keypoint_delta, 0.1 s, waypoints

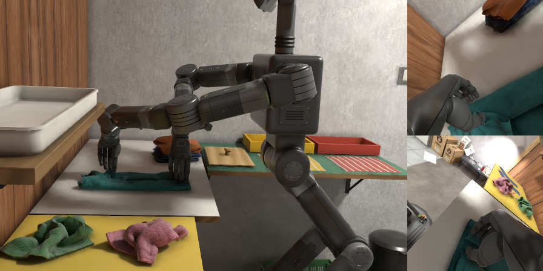R -46 452 1433, 0 100 -1, 9 -1 -100, 26, tips 15 26 124, 21 68 125, 4 68 125, -12 67 122, -27 70 109. L -301 442 1473, 1 100 -6, 25 -7 -97, 33, tips 15 -23 124, 21 -71 125, 4 -70 125, -12 -70 122, -27 -72 110. Base. Camera 1283, 1 20 98, 100 -5 0

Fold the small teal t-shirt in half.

R494473511505500507496501498t500500500i500500500m500500500r499500500l500499501 L505475494502502507492498513t500501499i500499499m500499501r500500500l500500500 B500500500
